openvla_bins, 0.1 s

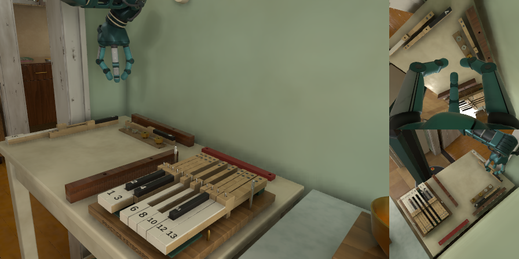R -244 -168 925, -1 94 35, 96 10 -25, 29, tips 0 -23 152, 20 11 153, -20 11 153. Base. Camera 358, 6 -94 -33

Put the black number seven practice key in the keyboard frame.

118 115 137 126 145 136 51 128 128 128 128 128 128 128 128 128 128 128 128
